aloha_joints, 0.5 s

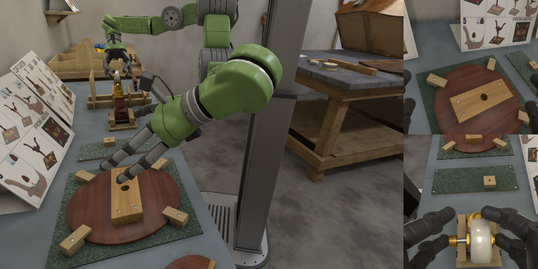R joints 5 18 46 25 100 -147 36, 518 -87 227, -33 63 -70, 90 44 -3, 27, tips 18 -24 144, 18 19 143, -18 35 146, -18 -33 146. L joints 103 -22 44 84 129 -160 87, 209 493 252, 80 -13 -58, -1 -98 21, 126, tips 18 74 147, 18 -74 147, -18 -74 147, -18 74 147. Torso joints 802. Base. Camera 27 859 484, 11 -87 -48, -99 -15 4
[1.795, -0.381, 0.760, 1.472, 2.248, -2.798, 1.519, 1.00, 0.018, 0.074, 0.147, 0.018, -0.074, 0.147, -0.018, -0.074, 0.147, -0.018, 0.074, 0.147, 0.094, 0.307, 0.807, 0.438, 1.738, -2.564, 0.628, 0.21, 0.018, -0.024, 0.144, 0.018, 0.019, 0.143, -0.018, 0.035, 0.146, -0.018, -0.033, 0.146, 0.802, 0.000, 0.000, 0.000]

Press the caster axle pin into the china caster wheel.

[1.796, -0.382, 0.761, 1.472, 2.249, -2.800, 1.519, 1.00, 0.018, 0.074, 0.147, 0.018, -0.074, 0.147, -0.018, -0.074, 0.147, -0.018, 0.074, 0.147, 0.091, 0.318, 0.793, 0.444, 1.729, -2.552, 0.617, 0.00, 0.018, 0.006, 0.129, 0.018, -0.020, 0.119, -0.018, -0.022, 0.115, -0.018, 0.021, 0.115, 0.802, 0.000, 0.000, 0.000]
